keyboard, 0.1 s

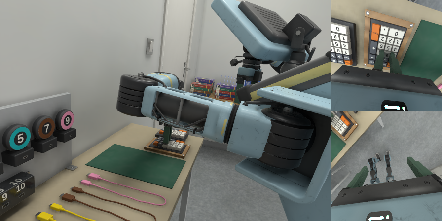R 331 165 887, 0 100 0, 68 0 73, 110. L 41 357 861, 0 100 0, -30 0 -95, 17. Base. Camera 398, 3 27 96, 99 -10 0

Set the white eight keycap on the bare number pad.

L> x17
